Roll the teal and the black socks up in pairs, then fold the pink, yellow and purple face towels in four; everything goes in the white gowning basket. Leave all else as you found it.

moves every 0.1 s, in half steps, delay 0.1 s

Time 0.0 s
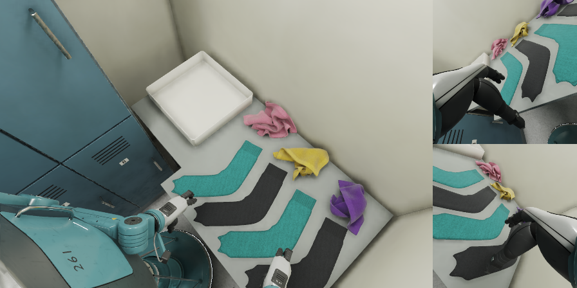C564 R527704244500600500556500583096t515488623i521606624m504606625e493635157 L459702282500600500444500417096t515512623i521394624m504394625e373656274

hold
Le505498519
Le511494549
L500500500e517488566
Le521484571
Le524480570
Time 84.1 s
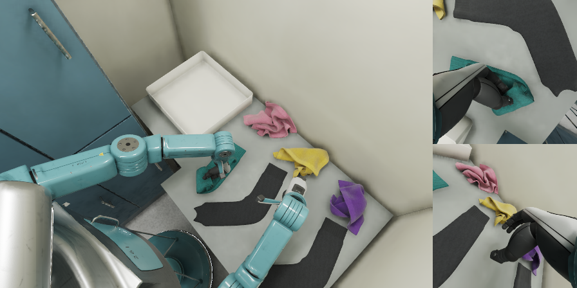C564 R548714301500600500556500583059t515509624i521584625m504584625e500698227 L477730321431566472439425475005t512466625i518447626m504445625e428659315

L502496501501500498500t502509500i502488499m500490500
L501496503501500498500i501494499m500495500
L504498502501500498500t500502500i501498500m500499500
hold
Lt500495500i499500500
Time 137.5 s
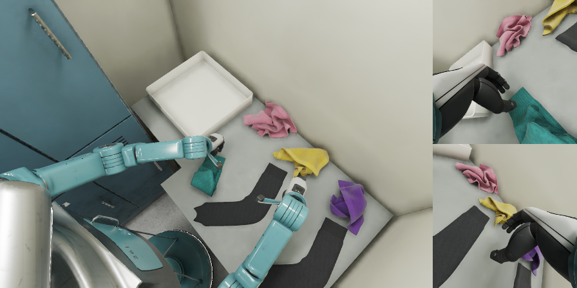C564 R548714301500600500556500583059t515509624i521584625m504584625e500698227 L483725344496599489459489410030t515476625i521431625m504431625e402682322

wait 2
L500500500
L500500500t500497500i500502500m500502500
L500504500t500494499
L500510500t500498500
L500518500503500499500t500494499i500503500m500502500
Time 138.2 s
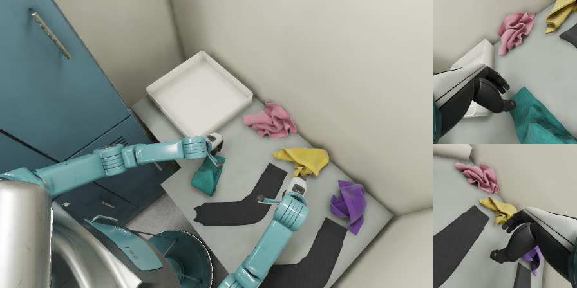C564 R548714301500600500556500583059t515509624i521584625m504584625e500698227 L483725345496599490459489409026t515474624i521432625m504432625e402683322

L498522499t500501500i501500500m500500501
L498526499503500499500i500499500m500499500
L500530500503500499500i500499500m500499500
L500530500503502499500
L500524500503502499500
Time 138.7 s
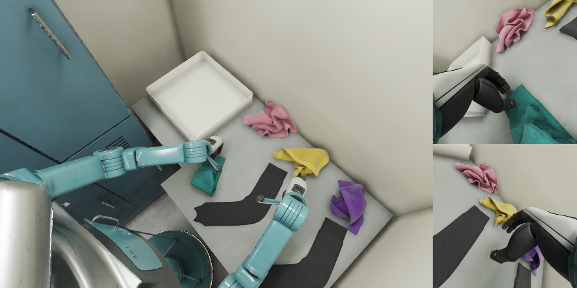C564 R548714301500600500556500583059t515509624i521584625m504584625e500698227 L483731345496600492459492409025t515473624i521433625m504432625e401685320

L500518500
L500512500
hold
hold
hold
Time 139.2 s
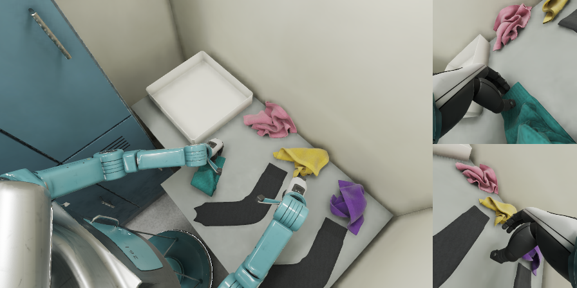C564 R548714301500600500556500583059t515509624i521584625m504584625e500698227 L483736345497600494459493409026t515473624i521433625m504432625e401686319

hold
L500504500
L500506500
hold
L499506497
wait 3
Li500499501
Lt500501501
hold
Li501499500
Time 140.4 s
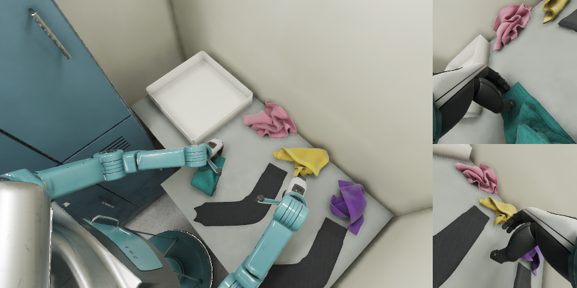C564 R548714301500600500556500583059t515509624i521584625m504584625e500698227 L483736345497600494459494409026t515474625i521433626m504432625e401686319

Lt500498500i501501500m500501500
Lt500493500i500505500m500505500
Li500505500
L497506497t500493500i500506500m500505500
L497504497t500493499i500506500m500505500
Lt500493499i500506500m500505500
L498506499t500493500i500506500m500505500
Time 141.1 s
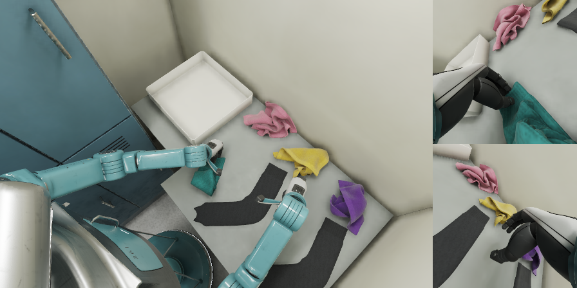C564 R548714301500600500556500583059t515509624i521584625m504584625e500698227 L483736344497600494458493409013t515467625i521440626m504439625e400686319

L499506497t500495500i500506500m500505500
L497504497t500494500i500506500m500505500
Lt501492499i500507499m500506500
L498506499t501492499i500507498m500506499
L499506497t500497499m500506499
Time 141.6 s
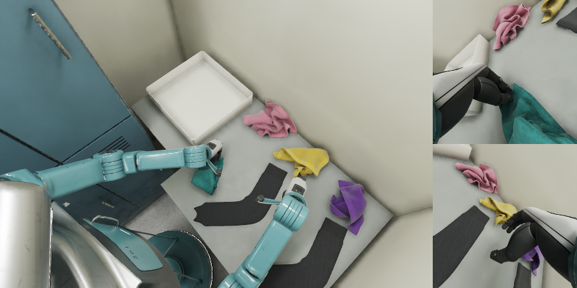C564 R548714301500600500556500583059t515509624i521584625m504584625e500698227 L483736344497600494458493409000t515461626i522447626m504446626e400686318

Lt500495498m500502499
L497506497t502483494i498512495m500505497
Lt503473488i497518492m501508495
L498504499t504467485i497522490m501510495
hold
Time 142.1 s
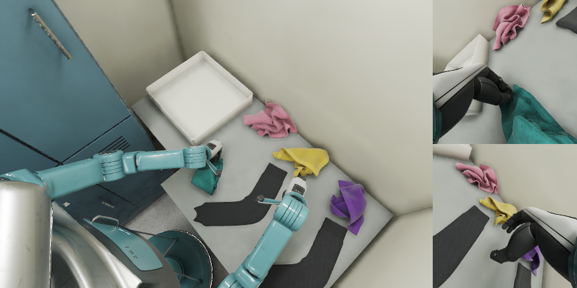C564 R548714301500600500556500583059t515509624i521584625m504584625e500698227 L483736343497600494459493409000t515460625i522449626m504449625e400687318

L500504500m500509495
hold
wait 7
L500500500
L500498500
L498496499503500499500
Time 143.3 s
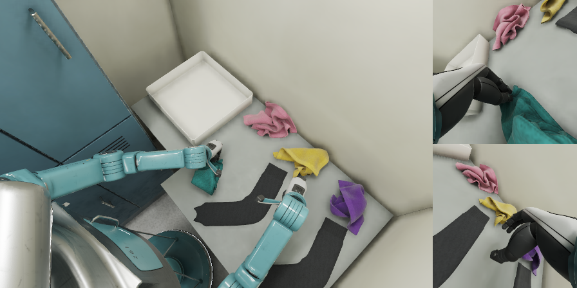C564 R548714301500600500556500583059t515509624i521584625m504584625e500698227 L483736343497600494459493409000t514460625i521450626m504450625e400687318

L497488497
L498482495503498499500
L499476493503498499500
L497474492503500497500
L496476489505500498500
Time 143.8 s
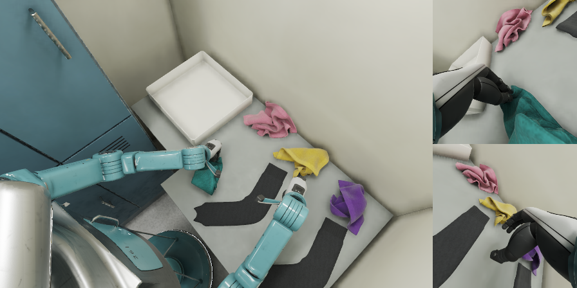C564 R548714301500600500556500583059t515509624i521584625m504584625e500698227 L482732342498600496459495409000t514460625i521450626m504450625e399687319

L495478487505500498500
L496478485505500498500
L494480484506500496500
L494482480508500497500
L492482479507500499500
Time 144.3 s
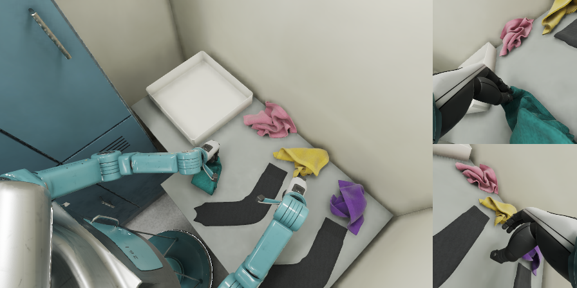C564 R548714301500600500556500583059t515509624i521584625m504584625e500698227 L481726339501600501459501409000t514460625i521450626m504450625e397688319

L493484477505500498500
L494488480505498498500
L494492484
L496494489503500499500
L498498495
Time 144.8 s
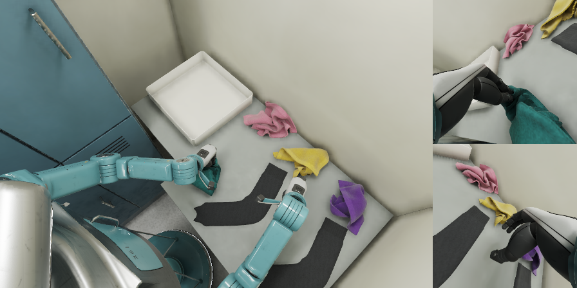C564 R548714301500600500556500583059t515509624i521584625m504584625e500698227 L479722334503600506460507409000t514460625i521450626m504451625e396690317

hold
hold
hold
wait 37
L498500495
L498498490503502499500
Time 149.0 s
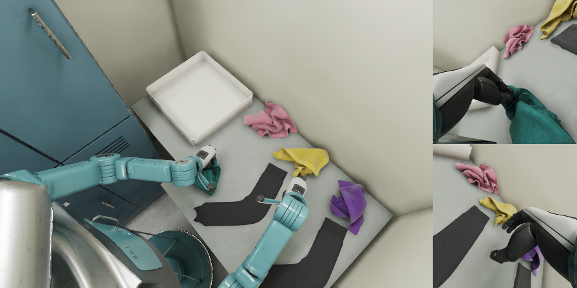C564 R548714301500600500556500583059t515509624i521584625m504584625e500698227 L479722333503600507460507409000t513460625i521451625m504451624e396690317

L494498484506504496500
L492498479509504495500
L491500472509504495500e488506497
L490500469511504496500
L489500471511504496500
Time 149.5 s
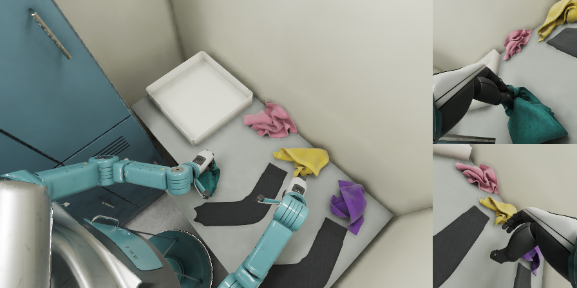C564 R548714301500600500556500583059t515509624i521584625m504584625e500698227 L477722329506599512457513411000t513460625i521451625m504451624e393692316

L490500469511504496500
L490500469511504496500
L490502469511502496500
L491506472511502494500
L491510472512504492500
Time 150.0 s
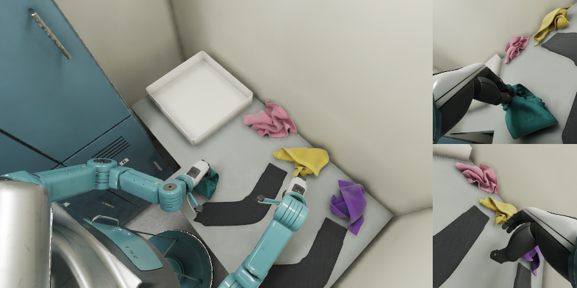C564 R548714301500600500556500583059t515509624i521584625m504584625e500698227 L474721321511597522455524414000t513460625i521451625m504451624e390694314

L488514473511504494500
L490514474511502494500
L492516474511502494500e492508492
L493516477511502494500
L494512484508502497500
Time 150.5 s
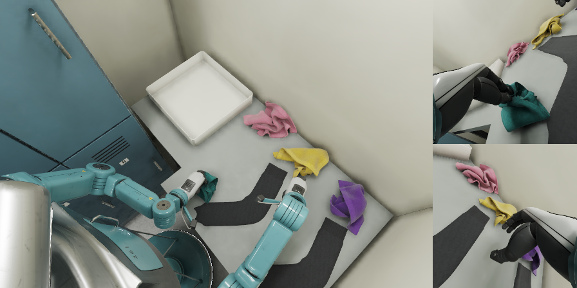C564 R548714301500600500556500583059t515509624i521584625m504584625e500698227 L472725314518593531455536418000t513460625i521451625m504451624e386697311

L496508489505500498500
L498504495
L499502497500500500500
hold
hold
hold
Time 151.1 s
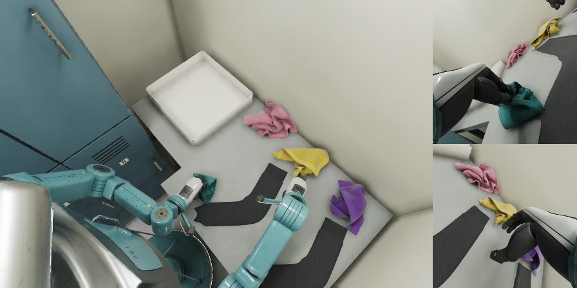C564 R548714301500600500556500583059t515509624i521584625m504584625e500698227 L471726312520591535455540420000t513460625i521451625m504451624e385698309

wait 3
L499502497t505473488i498516493m501506497
L498502495t504488494i500503498m501497499
L499502493t502505499i499495499m500489501
L499502493t502510500i500486501m500487501
L498502495t503512500i499483501m500489501
L496502494t502510500i500489500m500495500
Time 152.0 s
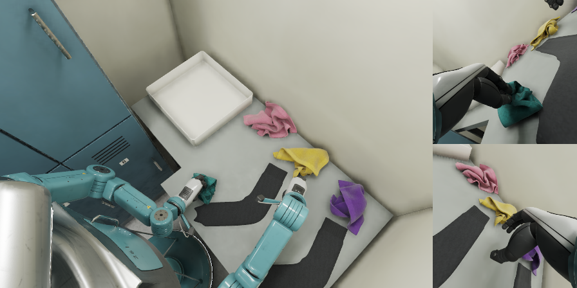C564 R548714301500600500556500583059t515509624i521584625m504584625e500698227 L471727311520591535455540420005t514463624i521445625m504441625e385699309

L496502494t501507500i500497500m500499500
L498502495t501505500i500502500
L500502496t500501500i500501500
Lt500493499i500503499m500501500
Lt500487498i500506498m500503499
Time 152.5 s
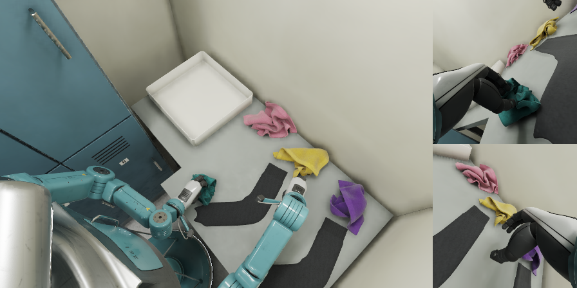C564 R548714301500600500556500583059t515509624i521584625m504584625e500698227 L470727309520591535455541420022t516473624i521436626m504436625e385699308

Lt501482495i499509497m500505498
hold
Lt500495498i500503499
Lt500502501i500499500m500500501
Lt499504502i500498501m500499501
Lt499505502i500497501
L499498497t499505502
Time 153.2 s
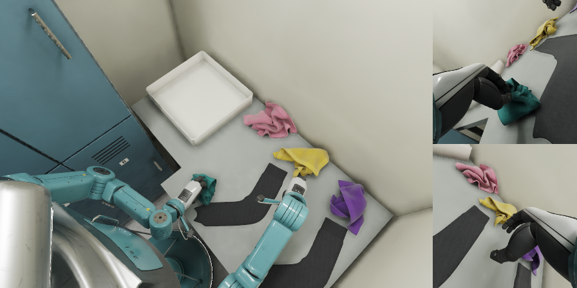C564 R548714301500600500556500583059t515509624i521584625m504584625e500698227 L470727309520591535455540420002t516459621i520443623m504440624e385699308

L496494494497502501500t500504502
L495490487494504504500i500499501m500499501
L495488487491504505500t500502501
L497484488491506505500
L497480492491506505500m500501500
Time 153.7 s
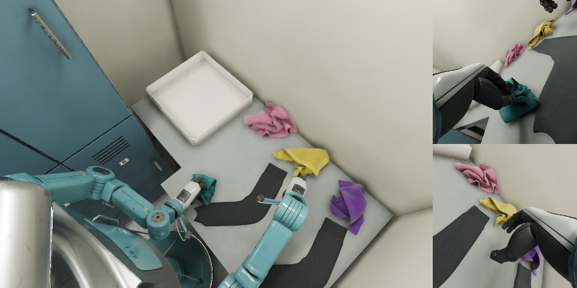C564 R548714301500600500556500583059t515509624i521584625m504584625e500698227 L469726307518593531453536420010t515464624i521440625m504439625e385699308

L499478497491504505500t500505500i501497500m500498500
L500476500491504505500m500497500
L500480500494502504500e509492510
L500490500497502503500
hold
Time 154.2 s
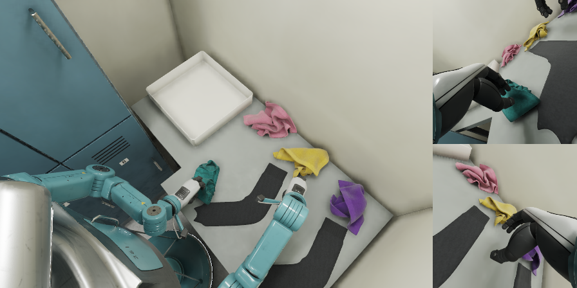C564 R548714301500600500556500583059t515509624i521584625m504584625e500698227 L469720305515596524448528419017t515469624i521437625m504437625e386698309

L500500500500500500500
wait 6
Lt500501500i500499500m500499500
L498504499t500507500i500493500m500493500
L497508501503500499500t500511500i500489500m500489500
L495512502506500496500
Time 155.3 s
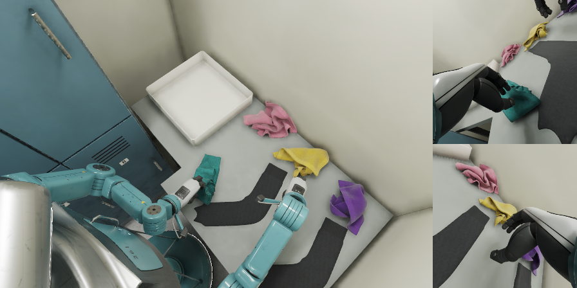C564 R548714301500600500556500583059t515509624i521584625m504584625e500698227 L469720305515596523448528419022t515471624i522435625m504434625e386698310

L492516503510500493500
L492522503511498494500
L493524501511498494500
L496526500507498494500
L497526501503500497500
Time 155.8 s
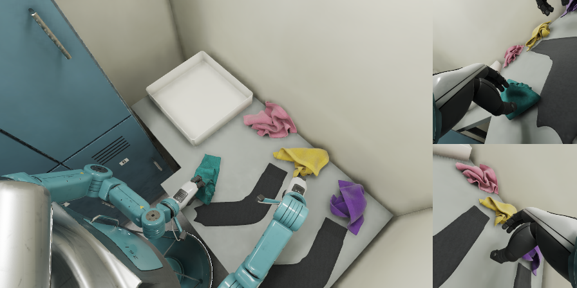C564 R548714301500600500556500583059t515509624i521584625m504584625e500698227 L467725306519593531450537422040t515480624i522426625m504425625e382699309

L500524500
L502524501
L502524501
L502520501
L501516503
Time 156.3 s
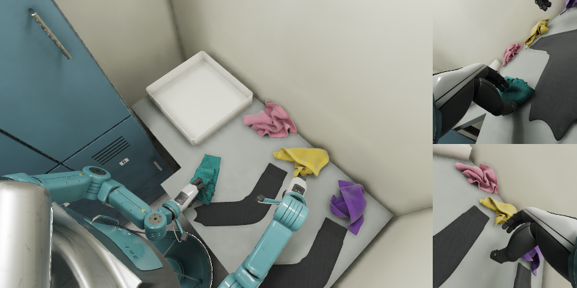C564 R548714301500600500556500583059t515509624i521584625m504584625e500698227 L467731307521592533451539422040t515481624i522426625m504425625e381700308

L499510502e503498503
L500506500i499500500
hold
L500500500500500500500
L500500500i500500501
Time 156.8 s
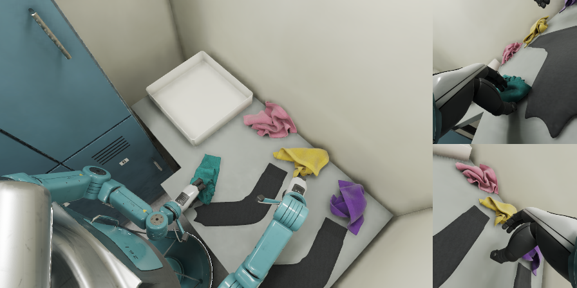C564 R548714301500600500556500583059t515509624i521584625m504584625e500698227 L467734307521592533451539422040t515481624i521425625m504425625e381700308

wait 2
Li500502500
L501502503t500496500i500507499m500505500
L502504505i500507499
L504504506i500506500m500505500
L502504505t500497500i500505500m500505500
L502504505t500497500i500505500m500505500
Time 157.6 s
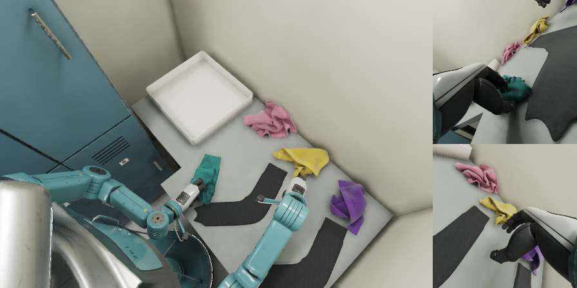C564 R548714301500600500556500583059t515509624i521584625m504584625e500698227 L468734308521592533451539422031t515477624i521432626m504430625e381700308

L502506505t500497500i500506500m500505500
L502506505t500496500i500506500m500505500
L502506505i500507500m500505500
L502508505t500496500i500507499m500505500
L502508505t500496500i500508499m500506500
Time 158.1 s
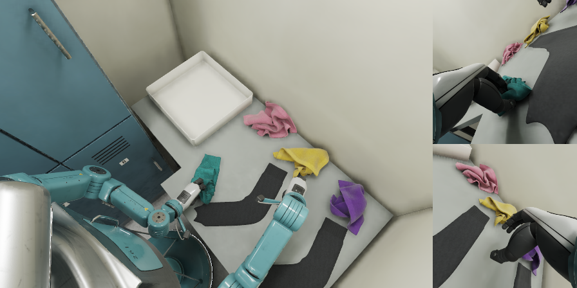C564 R548714301500600500556500583059t515509624i521584625m504584625e500698227 L468734309521592533451539422021t516473624i521438626m504436626e381699308

Lt500496500i500503499m500506500
L501508503t500495500m500506499
L501510503t500495500m500501499
L503510503t500494500
L502510505t500493500i500501500
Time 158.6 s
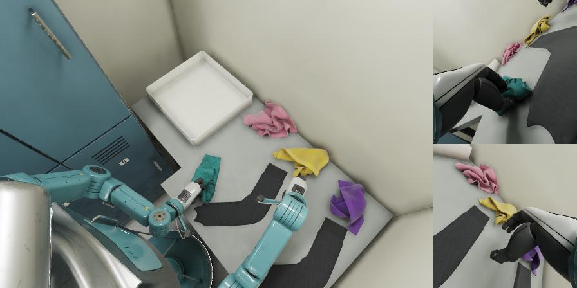C564 R548714301500600500556500583059t515509624i521584625m504584625e500698227 L469734309521592533451540422015t515470625i521440626m504440625e381699309

Lt500493499
Lt500496499
Lt501486495i500509497m500505498
Lt502476491i499516494m500508497
Lt503470487i499520492m501510496
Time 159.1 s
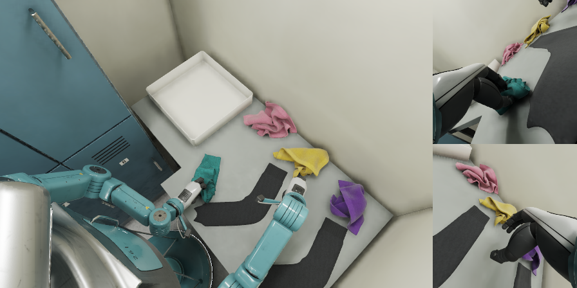C564 R548714301500600500556500583059t515509624i521584625m504584625e500698227 L469734310521592533451539422009t515465624i521441625m504440625e381699309

Lt503473488
hold
hold
hold
Lm500509496
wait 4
L499506502497500503500
L501502503494500504500
L501498503490498509500
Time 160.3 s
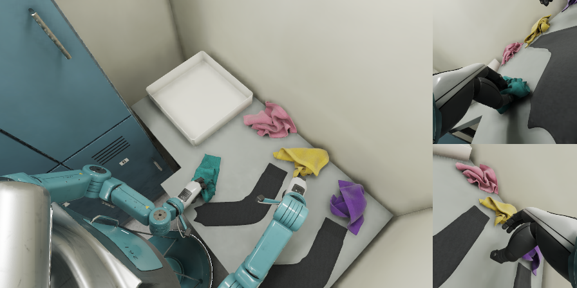C564 R548714301500600500556500583059t515509624i521584625m504584625e500698227 L469734310521592532451538422005t516462623i523442625m505441624e381699309

L502492505484498511500
L502488505482498512500
L504484506482496512500
L504484506482496512500e519490511
L503484508480496511500
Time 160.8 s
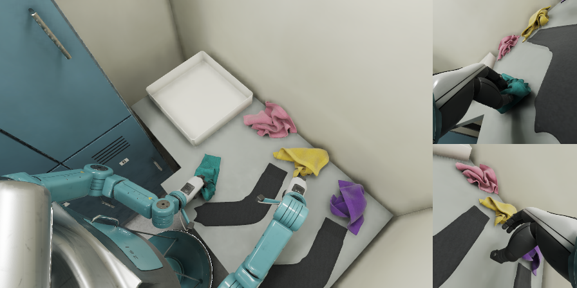C564 R548714301500600500556500583059t515509624i521584625m504584625e500698227 L470731311511598519450522416004t516462623i523443625m505442624e384698310

L504484511480496511500
L504486511480496511500
L504486511480496511500
L505488513480496511500
L505488513480496511500
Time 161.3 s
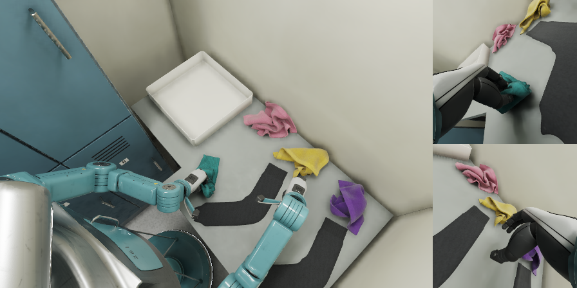C564 R548714301500600500556500583059t515509624i521584625m504584625e500698227 L470727313501600501452501412004t516462624i523443625m505442624e389696312

L507488514480496511500m499508497
L506490516480496511500
L507492518481494509500
L505494518483494510500t503474488i497518492m501508496
L504494515485496509500
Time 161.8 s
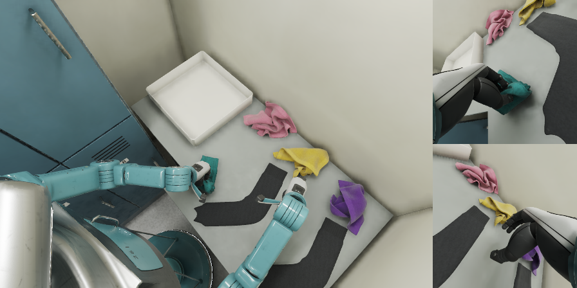C564 R548714301500600500556500583059t515509624i521584625m504584625e500698227 L471725316491598483457481412004t516462624i523444625m504443624e394693313

L504496511489498506500t503473488e511486514
L503498508492498503500e505486518
Lm500508497
hold
hold
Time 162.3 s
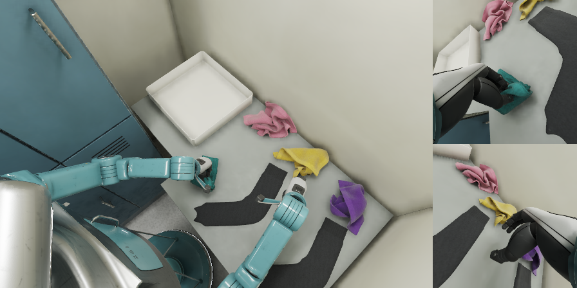C564 R548714301500600500556500583059t515509624i521584625m504584625e500698227 L472724318488596475459472413004t516462624i523444625m504443625e397690316

Lm500509496
hold
L500500500497500501500
L501502503495500502500e503492508
L502504505492500503500e503488512
L502506505489498504500
L502506505486496507500e509486515
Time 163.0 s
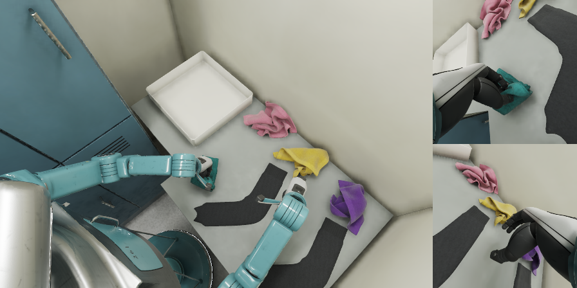C564 R548714301500600500556500583059t515509624i521584625m504584625e500698227 L472724319486595471460468414004t516463624i523444625m504443625e398689317

L505506509483496508500e511476525
L505506513482496507500e510472526
L505504513480498506500e511472525
L504504515480496506500e512472523
L505504519482496507500e515470522
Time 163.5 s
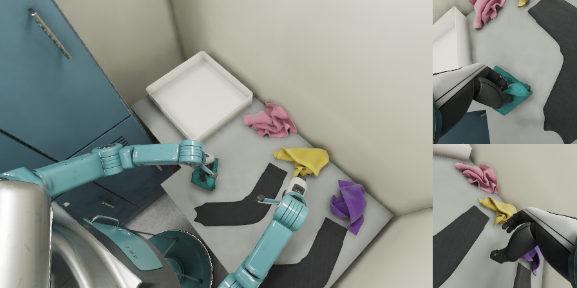C564 R548714301500600500556500583059t515509624i521584625m504584625e500698227 L473725321481588456465452420003t516463624i523444625m504444624e401683322

L506502520482496507500e517468521
L506502520482496507500e518468519
L507502523482494507500e520470513
L507502523482494507500
L506504520480496506500
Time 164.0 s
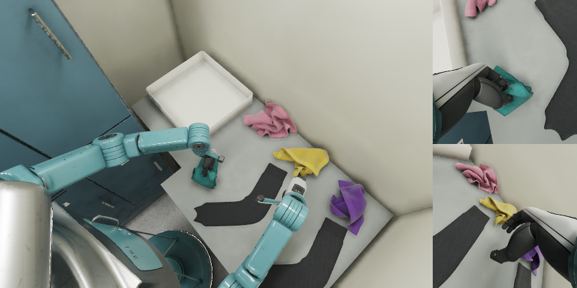C564 R548714301500600500556500583059t515509624i521584625m504584625e500698227 L475726326478577440473436428003t516463624i523444625m504444624e405675327

L506508520480496506500
L506510520482496507500
L505510518484498506500
L504510515488498503500
L502508510490498502500e526474496
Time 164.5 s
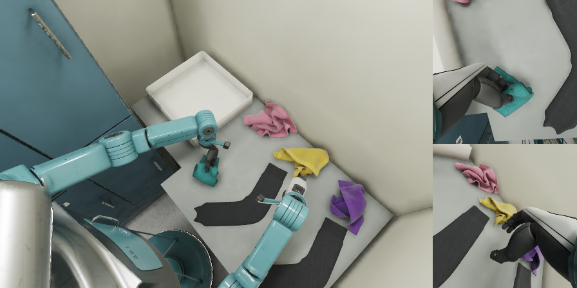C564 R548714301500600500556500583059t515509624i521584625m504584625e500698227 L476727330475564427479423439003t516463624i523445625m504444624e414668325

L501504507495498502500
hold
hold
hold
L499504502503500499500
